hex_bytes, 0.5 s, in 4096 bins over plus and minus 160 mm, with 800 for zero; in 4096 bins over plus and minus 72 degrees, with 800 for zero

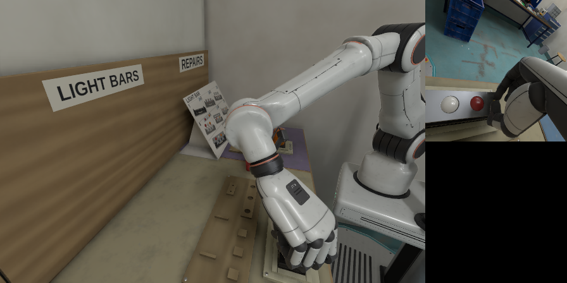R 173 404 278, 1 100 1, 65 0 -76, 0, tips 24 54 155, 26 80 157, 9 62 105, -14 57 94, -30 56 85. Base. Camera 471, 0 45 89, 100 0 0

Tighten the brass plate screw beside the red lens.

7F77E27F78047FFB4CFFF7FF8277E680E7E17EB8088017D780080C7D67FC8007D9800800800
